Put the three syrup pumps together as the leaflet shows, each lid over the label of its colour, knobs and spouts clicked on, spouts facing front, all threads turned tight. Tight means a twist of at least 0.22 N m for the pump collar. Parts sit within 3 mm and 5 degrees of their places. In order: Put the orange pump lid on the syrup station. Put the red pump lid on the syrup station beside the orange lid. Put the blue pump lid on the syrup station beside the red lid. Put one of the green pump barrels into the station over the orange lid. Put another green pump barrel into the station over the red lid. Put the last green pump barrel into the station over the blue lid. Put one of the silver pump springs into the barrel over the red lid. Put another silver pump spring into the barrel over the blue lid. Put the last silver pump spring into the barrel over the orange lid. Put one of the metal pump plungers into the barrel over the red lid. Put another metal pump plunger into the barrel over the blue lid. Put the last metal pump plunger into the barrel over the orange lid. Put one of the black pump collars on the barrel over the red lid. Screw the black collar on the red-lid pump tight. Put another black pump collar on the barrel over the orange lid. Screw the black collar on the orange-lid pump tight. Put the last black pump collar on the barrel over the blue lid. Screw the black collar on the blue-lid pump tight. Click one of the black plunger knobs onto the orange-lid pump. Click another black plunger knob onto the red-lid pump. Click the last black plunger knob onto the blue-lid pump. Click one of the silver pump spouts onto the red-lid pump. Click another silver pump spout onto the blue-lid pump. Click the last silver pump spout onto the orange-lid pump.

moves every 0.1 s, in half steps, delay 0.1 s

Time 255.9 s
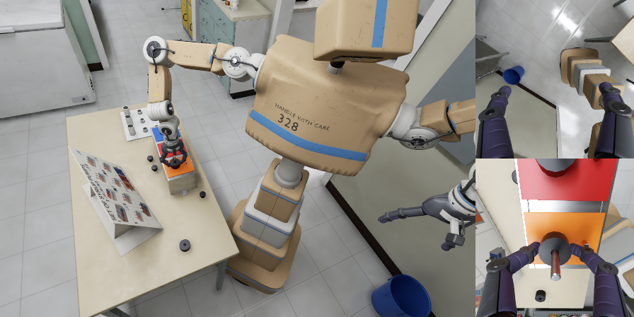C551 R453729422500600500598500518038t500473646i500527646e446617458 L625633308500600500410500543126t500574646i500426647e669547344

R502496500498614500500
R502496500498614500500
R500496502500614500500
R502498500500612500500
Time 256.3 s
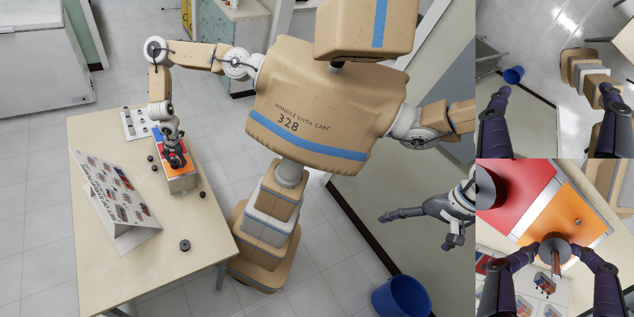C551 R453729422500600499580500440038t500473646i500527646e446617458 L625633308500600500410500543126t500574646i500426647e668547344

R502498500500612500500
R500498500500612500500
R500496502498614498500
R500496502498612500500
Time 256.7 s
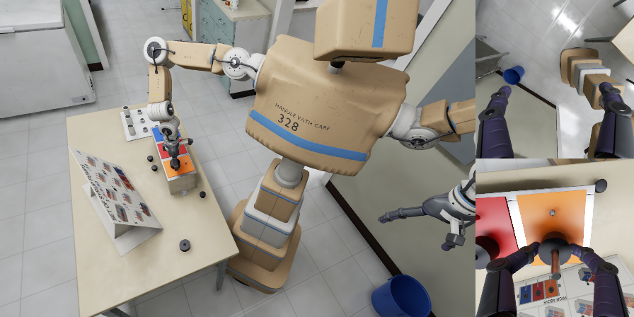C551 R453729422500600499511499401037t500473646i500527646e446617458 L625633308500600500410500543126t500574646i500426647e668547344

R500498502500612500500
R502498500500614500500
R500498500500612500500
R500498500500614500500
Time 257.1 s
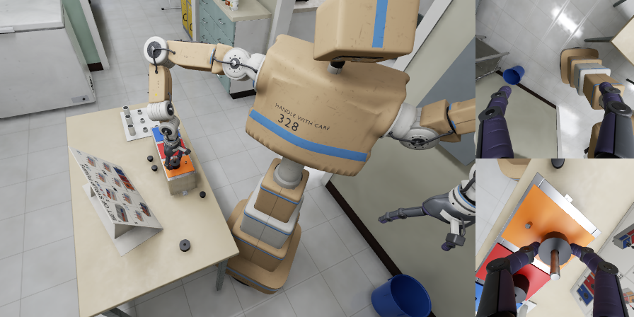C551 R453729422500600500436500423037t500473646i500527646e446618458 L625633308500600500410500543126t500574646i500426647e668547344

R500496502498614500500
R500496502498608500500
R500498502500570500500
hold
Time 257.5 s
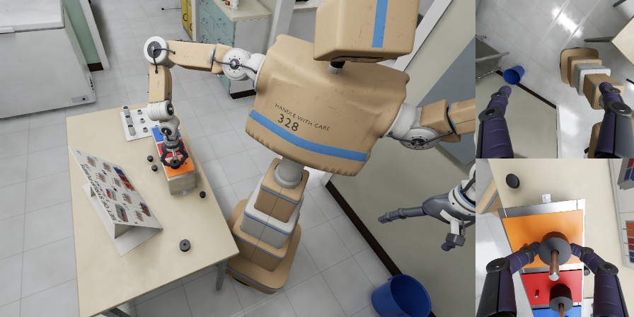C551 R453729422500600499402500483037t500473646i500527646e446618458 L625633308500600500410500543126t500574646i500426647e668547344

hold
R502496502
hold
Rt500520493i500470489
Rt500507498i500489497
R500494502500492500500t500499500i500501500
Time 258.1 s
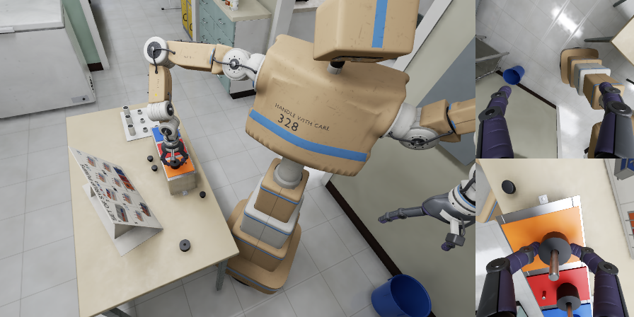C551 R453729422500600500401500484038t500472646i500527646e446618458 L625633308500600500410500543126t500574646i500426647e669547344

R502494502500456500500t500497500i500503500
R502496502500416500500t500496500i500505500
R502498502500396502500t500493500i500508500
R502498500500392502500t500493500i500507500
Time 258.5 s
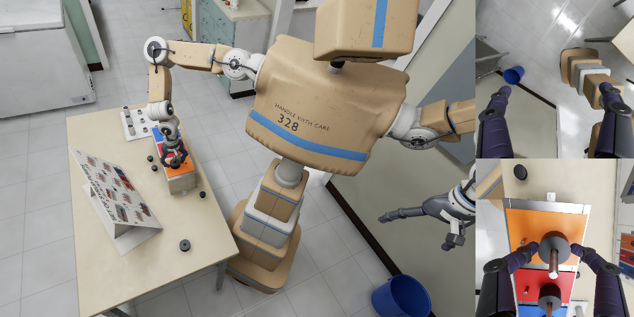C551 R453729422500600500415500448046t500468646i500531646e446617459 L625633308500600500410500543126t500574646i500426647e669547344

R504496500500390500500t500496500i500504500
R504496500500392500500t500499500
R502498502500392500500t500501500
R502498500500390502500
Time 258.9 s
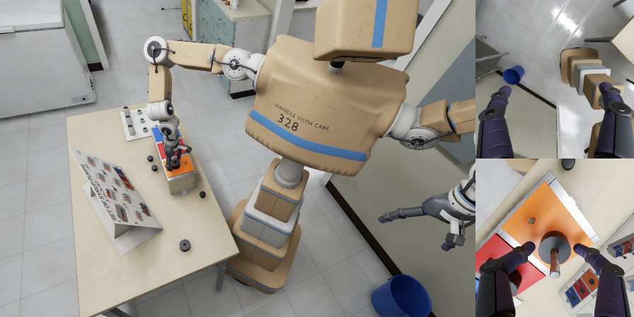C551 R453729422500600499487499401056t500463646i500536646e446617459 L625633308500600500410500543126t500574646i500426647e669547344

R502498500500390502500
R502496500500392500500
R502496502500390500500
R502496502500390502500
